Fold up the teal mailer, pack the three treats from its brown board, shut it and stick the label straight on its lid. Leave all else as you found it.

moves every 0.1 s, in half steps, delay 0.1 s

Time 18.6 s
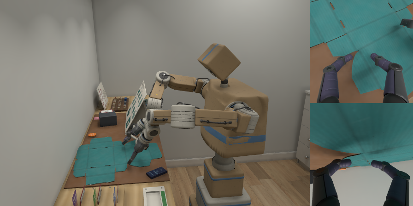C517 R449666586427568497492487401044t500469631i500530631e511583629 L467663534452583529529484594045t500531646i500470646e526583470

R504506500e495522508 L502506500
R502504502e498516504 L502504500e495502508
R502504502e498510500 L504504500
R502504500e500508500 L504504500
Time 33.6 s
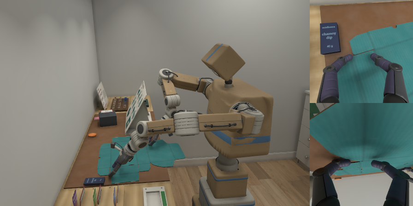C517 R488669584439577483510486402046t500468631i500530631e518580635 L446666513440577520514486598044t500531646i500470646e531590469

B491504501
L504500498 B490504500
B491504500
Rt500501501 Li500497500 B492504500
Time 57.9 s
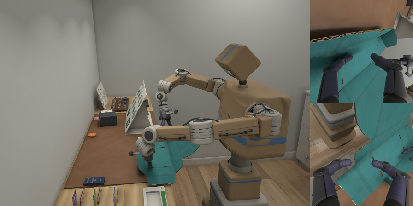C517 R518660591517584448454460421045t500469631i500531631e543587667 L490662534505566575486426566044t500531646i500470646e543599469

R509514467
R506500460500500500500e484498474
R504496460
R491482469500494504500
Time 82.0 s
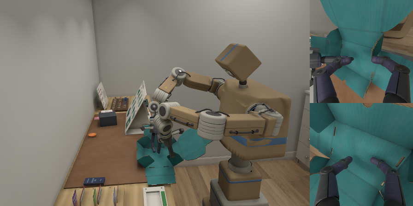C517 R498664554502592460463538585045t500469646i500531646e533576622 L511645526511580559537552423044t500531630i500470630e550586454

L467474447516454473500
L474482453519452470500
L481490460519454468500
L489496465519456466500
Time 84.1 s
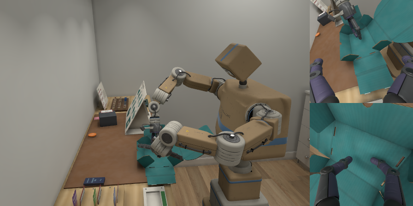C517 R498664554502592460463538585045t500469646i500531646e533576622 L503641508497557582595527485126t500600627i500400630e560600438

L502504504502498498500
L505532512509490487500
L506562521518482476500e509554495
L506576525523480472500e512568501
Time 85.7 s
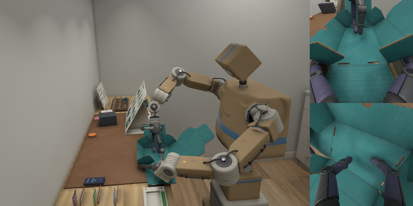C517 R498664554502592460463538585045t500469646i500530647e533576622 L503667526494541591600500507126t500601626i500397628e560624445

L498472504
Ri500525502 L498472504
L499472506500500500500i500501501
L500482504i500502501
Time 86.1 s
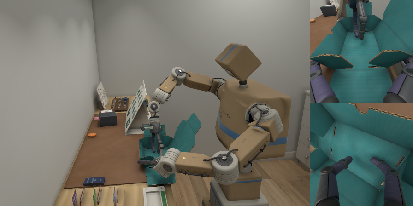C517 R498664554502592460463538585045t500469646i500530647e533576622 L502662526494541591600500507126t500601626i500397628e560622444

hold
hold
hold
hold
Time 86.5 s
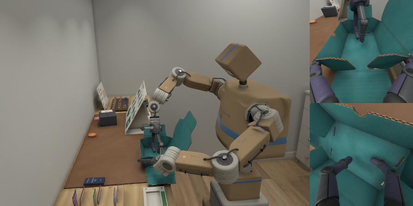C517 R498664554502592460463538585045t500469646i500530647e533576622 L502661526493541591600500507126t500601626i500399630e560622444

Lt500498502i500504503
Lt500494505i500510507
Lt500490507i500516510
Ri500525501 Li500516510
L502498504t500490507i500515509
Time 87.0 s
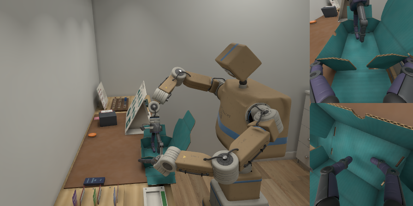C517 R498664554502592460463538585045t500469646i500530647e533576622 L502661526493541591600500507126t500597629i500405633e560622444

Lt500488508i500515507
L500498504t500488508i500514506
Ri500525502 Lt500490506i500513505
Lt500492504i500512505
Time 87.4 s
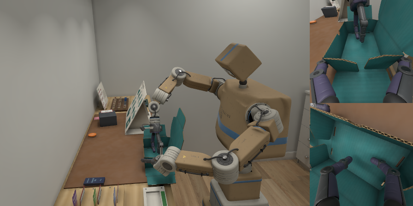C517 R498664554502592460463538585045t500469646i500531646e533576622 L502661526493541591600500507126t500587637i500417640e560621444

Li500511505
L502500502t500495503i500510504
L500500502t500485508i500521508
Lt500485508i500521509
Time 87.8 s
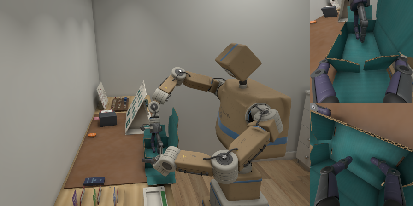C517 R498664554502592460463538585045t500469646i500531646e533576622 L502661526493541591600500507126t500581640i500422642e560621444

Lt500484508i500523509
L504500504i500524508
hold
L501500506
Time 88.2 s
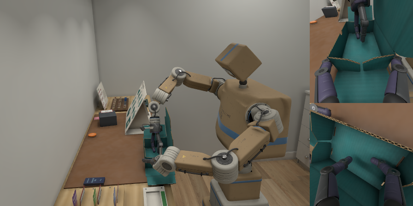C517 R498664554502592460463538585045t500469646i500531646e533576622 L502660525493541591600500507126t500576645i500424645e560621444

hold
L499502506
hold
hold
R501478508t500497500i500527502
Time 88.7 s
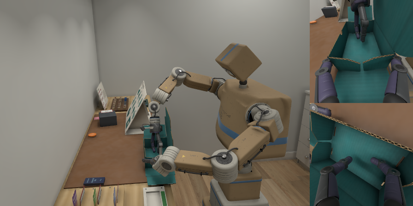C517 R498664554502592460463538585045t500469646i500531646e533576622 L501660525494541591600500507126t500578645i500424645e559621444

R501440512i500528502
R503416514t500498500i500516500 Lt500486505i500525507
R504410518498504498500i500486499
R505422535495518493500i500479498
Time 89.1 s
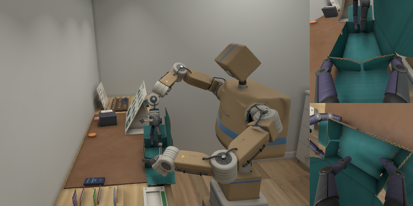C517 R498649557503591459464539585069t500467646i500552649e537567626 L501660526494541591600501507126t500578644i500425645e559621444

R505440553493532491500i500481498
R508460565491540489500
R508474565491544487500
R508480565491546487500
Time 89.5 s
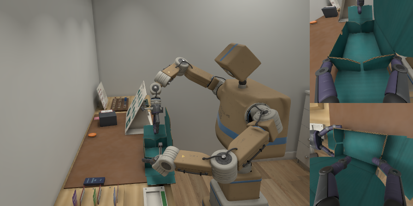C517 R499640568498589454488545588051t500467646i500534647e540564639 L501660526494541591600501507126t500578644i500425645e559621444

R508482565491546487500
R508482565491546487500 L504500502t500487504i500526507
R506482565491544487500
R508482563491544487500
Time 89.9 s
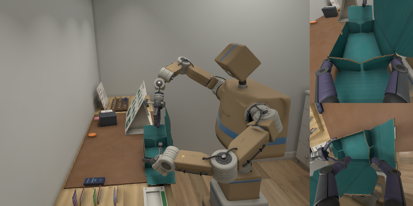C517 R500636582489586450523551583051t500466646i500534647e545565656 L501660526494541591600501507126t500577644i500425645e560621444

R508484563491544487500
R508496573487542489500
R505510579483538488500
R501532574479522490500e540550566
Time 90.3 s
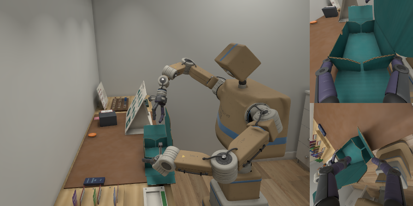C517 R501635599479582446555555563051t500466646i500534647e556571676 L501660526493541591600501507126t500577644i500425645e560621444

R498552566476506496500e535558555
R495562552476496504500
R495566532479488512500 Lt500488505i500527508
R496564500484480523500
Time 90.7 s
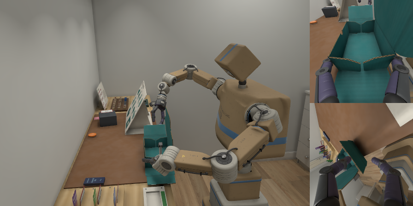C517 R500648609479571433553566553051t500466646i500534647e563584686 L501660526493541591600501507126t500578644i500426646e560621444

R496554476489476529500
R498530478494484522500
hold
R502498498
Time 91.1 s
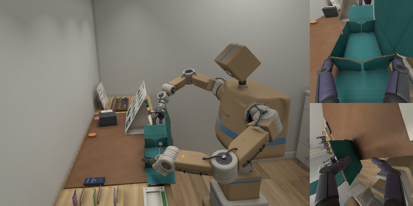C517 R499655606477564427537575554051t500467646i500534647e562590686 L501660526493541591600501507126t500579644i500426646e560621444

R502496498
Lt500500501i500496499
Li500491496
Li500490495
Lt500498501i500493496
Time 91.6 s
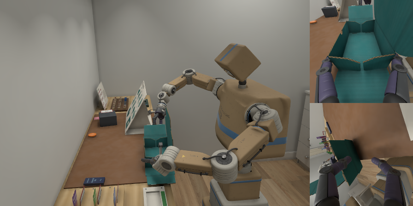C517 R499655606477564427537575554051t500467646i500534647e561590686 L501661526494541591600500507126t500581643i500419643e560621444

Li500500499
Li500506502
hold
hold
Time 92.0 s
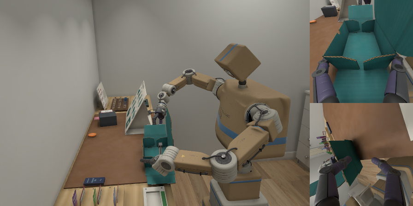C517 R499655606477564427537575554051t500467646i500534647e561590686 L501661526494541591600500507126t500582643i500416641e559621444

hold
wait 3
L504498498
hold
L504498498
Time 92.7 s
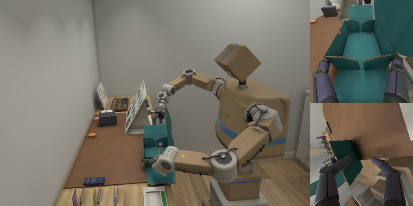C517 R499655606477564427537575554051t500467646i500534647e561590686 L501661526494541591600500507126t500581643i500417641e560621444

hold
hold
Lt500500499i500503503
Lt500503498i500506505
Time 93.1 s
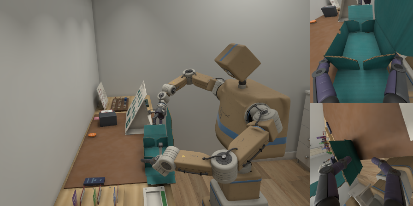C517 R499655606477564427537575554051t500467646i500534647e561590686 L501661526494541591600500507126t500581643i500417641e560621444

hold
Li500510505
Li500512506
Li500510504
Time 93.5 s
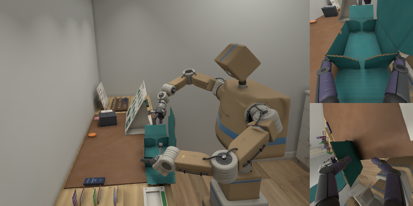C517 R499655606477564427537575554051t500467646i500534647e561590686 L501661526493541591600500507126t500585641i500418644e560621444

Lt500499500i500506502
hold
hold
hold
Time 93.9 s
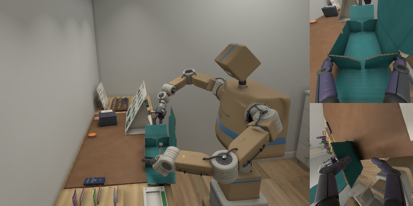C517 R499655606477564427537575554051t500467646i500534647e561590686 L501661526493541591600500507126t500586640i500422645e560621444

hold
R510486483502500504500
R515476467503498506500
R514470455505496507500
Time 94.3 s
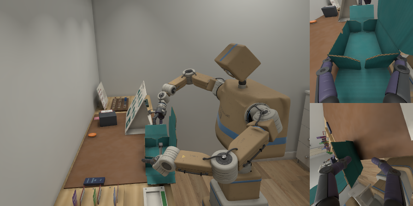C517 R499654605476564427536576555051t500467646i500534647e562590686 L501661526493541591600500507126t500586640i500422645e560621444

R506472450505492509500
R501476446507486513500
R499480446511482517500
R498486450512480519500e464472459
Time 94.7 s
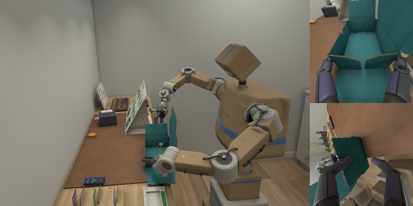C517 R500649594476566428527575560050t500467646i500534647e557586682 L501661526494541591600500507126t500586640i500422645e560621444

R498488452514478521500 Li500496498
R496494459516478522500 Li500493497
R495500465516478520500 Li500492496
R499512464519482512500
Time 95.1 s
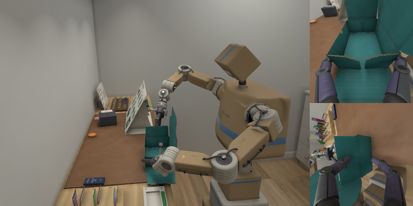C517 R499648584478570433503570572050t500467646i500534647e549579672 L501661526494541591600500507126t500586640i500417643e560621444

R502522460524488502500t500499500 Lt500499500i500501500
R502524460527490494500 Lt500500499i500506502
R503520466529490489500 Lt500501499i500509504
R502512474531492485500 Li500513506
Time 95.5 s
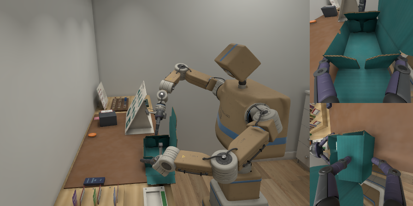C517 R499652576484581444495557582050t500467646i500534647e541574656 L501661526494541591600500507126t500587639i500416642e560621444

R502506482533492485500 Lt500501500i500514507
R501504488533494485500 Lt500501499
R501504492535494487500
R503504494535496491500 Li500508504
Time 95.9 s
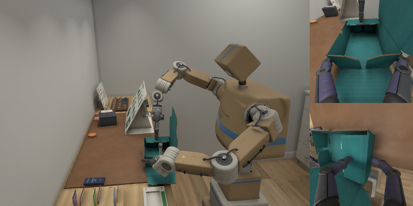C517 R499654573497593464496536593050t500467646i500534647e537569636 L501661525493541591600501507126t500589637i500423645e560622443

R503504494535498495500
R502504496536500497500
R502504496536500501500
R504504498522500502500t500499501
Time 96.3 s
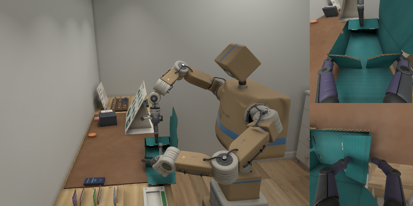C517 R499655572501599486495514599050t500467646i500534647e537567620 L501661525493541591600501508126t500589637i500423646e560622443

R504502502
hold
hold
R504508502t500505500i500495500
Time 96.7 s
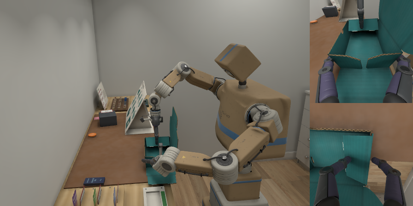C517 R499656572501600496495504600051t500466646i500534647e539567612 L501661525493541591600500507126t500590637i500424646e560622443

R504514502
R504518504t500506500i500495500
R503520508t500500499i500495500e490520499
R503520510t500499500i500495500e490520501 Li500494496
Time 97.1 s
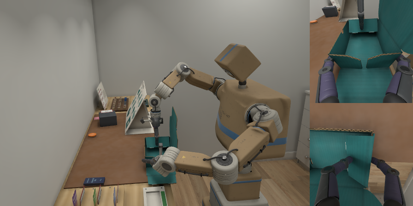C517 R499658572501600496495504600042t500471646i500529647e538568612 L501661525493541591600500507126t500589637i500424647e560622444

R503518510i500495500e492516501 Lt500500499
R503516510i500495500e492516501 Lt500501499i500494495
R501512510i500494500e494514503 Li500496497
R501508510i500494500e496510502 Li500499500
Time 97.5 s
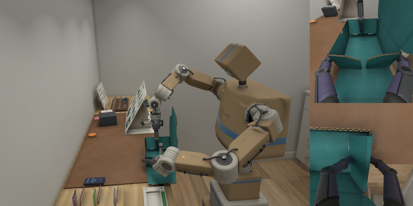C517 R499662573501600496495504600038t500469646i500524647e537570614 L502661525494541591600500507126t500589636i500419643e560621444

Rt500502499i500498499e496510498 Li500501502
Rt500507498i500493497
Rt500508498i500492497
R504496502t500507499
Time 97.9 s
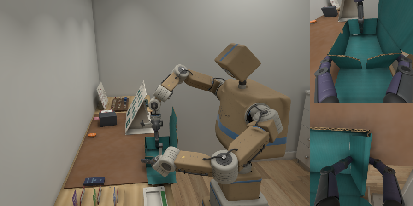C517 R499663574501600496495504600033t500471645i500520646e536571614 L501661525494541591600500507126t500590636i500418643e560621444

R504496502t500506499i500491497 Li500501500
R503500506500500502500t500506499i500490497
R503502510t500507499i500489497
R503500510t500508498i500489497
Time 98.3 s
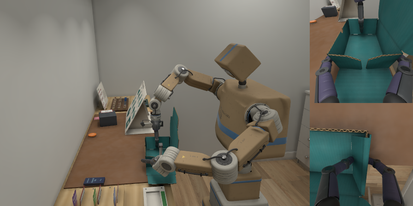C517 R499663574500600496495504600026t500474645i500517645e536571615 L501661525494541591600500507126t500590636i500420644e560621444

R503498510t500509498i500489497
R503496508t500510497i500489496
R501494508t500511497i500488496
R501494508502500500500t500512497i500486495
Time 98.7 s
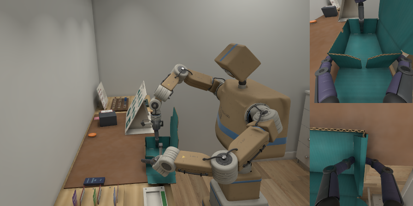C517 R499663576500600496495504600019t500477645i500513645e536571617 L501661525494541591600500507126t500590636i500420644e560621444

R503494506t500512496i500484494
R504492502t500513496i500482493
R502492502t500514495i500481492
R502494502t500516494i500480491
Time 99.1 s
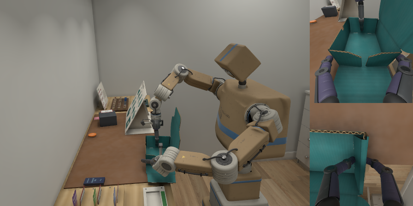C517 R499663576500600497495503600018t500478645i500513645e536570616 L501661525494541591600500507126t500590636i500420644e560621444

Rt500517494i500479490
R504496502i500478489
Rt500518493i500476489
Rt500518493i500475488
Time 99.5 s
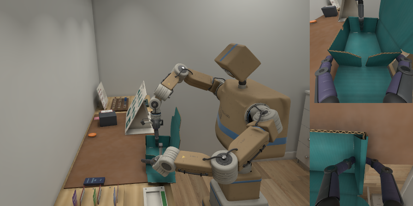C517 R499662576500600497495503600017t500479645i500513645e536570616 L501661525494541591600500507126t500590636i500420644e560621444

Rt500519492i500474487
hold
Rt500521491i500473486
R504498504t500521491i500472485 Lt500501499
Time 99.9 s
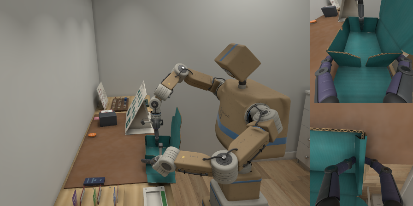C517 R499662576500600497495503600013t500481645i500510645e536570616 L501661525494541591600500507126t500590636i500420644e560621444

R503498506t500521491i500472485
Rt500521490i500472484
hold
Rt500521490i500473484
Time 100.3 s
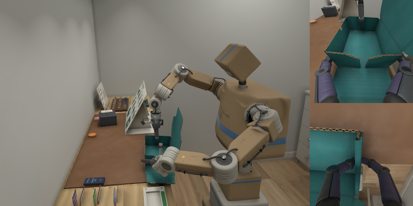C517 R499662577500600497495503600003t500486644i500505644e536570617 L501661525494541591600500507126t500591635i500420644e560621444

Rt500522489i500472483
R504500502t500523488i500471481
R504504502t500523488i500469480
R502508502498500500500
R502508502
R502506504
